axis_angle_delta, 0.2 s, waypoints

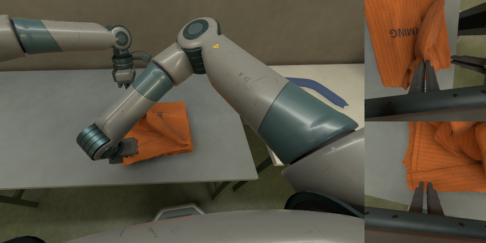R 404 168 895, 28 0 -96, 2 -100 1, 9. L 563 126 983, -34 0 -94, -94 -2 34, 5. Base. Head -8 55. Camera 128 -8 1484, 56 -8 -82, -14 -99 0

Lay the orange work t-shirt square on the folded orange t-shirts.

right position: 0.1 0.9 -0.4; rotation: 0.18 -0.95 0.26 1.4; gripper: 1.0
left position: 0.0 0.0 0.0; rotation: -0.35 0.92 0.19 0.1; gripper: 0.3
base: 0.0 0.0 0.0
